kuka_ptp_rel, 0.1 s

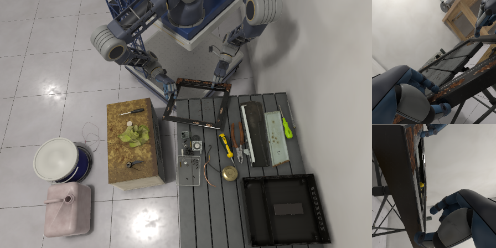R joints 99 96 -11 119 -87 -96 -69, 308 -383 498, 62 -51 -59, 77 29 57, 24, tips 13 14 104, 13 65 106, 5 37 62, -8 34 56. L joints -33 85 6 127 -30 -90 -12, 420 -198 503, 6 -51 -86, -43 76 -48, 14, tips 13 -21 104, 12 -58 106, 6 -38 53, -9 -36 47. Torso joints 367. Camera 793 -726 1507, -30 26 -92, 74 67 -5

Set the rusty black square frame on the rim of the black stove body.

R: PTP_REL {A1 0.08, A2 0.60, A3 0.06, A4 -0.80, A5 0.08, A6 0.06, A7 0.20}
R: GRIP(24.4)
L: GRIP(0.3)
